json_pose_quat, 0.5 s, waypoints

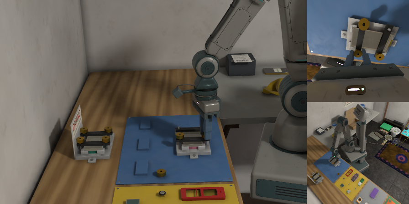R 324 107 856, 0 0 -100, 54 -84 0, 25. Camera 39 1336 1484, 32 -87 -38, -94 -33 -5
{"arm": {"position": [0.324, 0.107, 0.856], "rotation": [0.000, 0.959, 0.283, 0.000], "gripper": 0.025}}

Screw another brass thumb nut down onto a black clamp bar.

{"arm": {"rotation": [0.000, 0.959, -0.282, 0.001], "gripper": 0.014}}
